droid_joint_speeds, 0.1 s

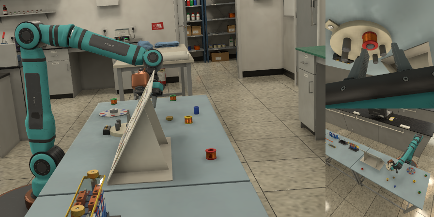R joints 15 -3 114 -29 80 113, 529 -233 73, -25 -43 -87, 87 -50 0, 46. Base. Camera 420 -1960 488, 10 97 -23, 99 -12 -8

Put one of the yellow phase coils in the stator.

[0.10, 0.31, -0.45, 0.64, -0.10, -0.28, 0.53, 0.000, 0.000, 0.00]
